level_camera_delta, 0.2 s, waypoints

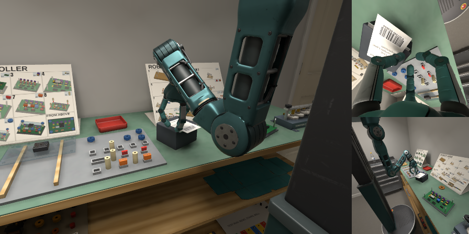R 5 262 607, -9 99 9, -64 1 -77, 29, tips 0 -23 153, 20 11 153, -20 11 153. Base. Camera 365, 1 36 93, 100 -3 0

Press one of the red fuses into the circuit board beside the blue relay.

R440499490499453501499i500500500m500500500 B500500500
